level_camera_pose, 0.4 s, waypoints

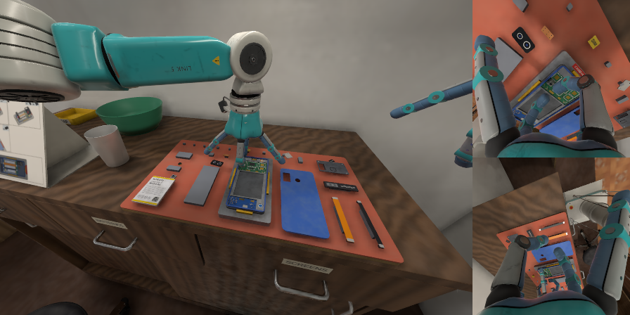R 275 105 144, -1 100 1, -97 0 -26, 16, tips 0 -15 123, 96 0 109, 0 15 123, -96 0 109. L 17 238 310, 0 100 0, 20 0 98, 12, tips 0 13 111, 93 0 111, 0 -13 111, -92 0 112. Base. Camera 291, 0 60 80, 100 0 0
R569526286499600501403500474016t500500500i500500500m500500500r500500500 L504560328500600500520500598012t500500500i500500500m500500500r500500500 B500500500

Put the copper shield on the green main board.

Ri501500500r499500500 L504560327500600500520500598017t500505503i502500498m500496503r496500497 B501500501
